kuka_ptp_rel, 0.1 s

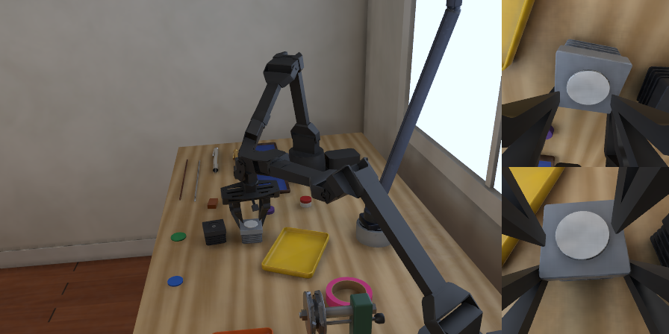R joints 44 14 121 60 27 89, 321 -108 30, 6 61 -79, 99 -11 -1, 59. L joints 62 47 49 9 69 -29, 322 -84 67, 0 -31 -95, 100 1 0, 44. Camera 456 1008 689, -12 -91 -40, -99 16 -6

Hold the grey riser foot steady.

R: GRIP(54.6)
L: PTP_REL {A1 -0.05, A2 0.01, A3 -0.06, A4 0.13, A5 0.07, A6 -0.03}
L: GRIP(26.6)
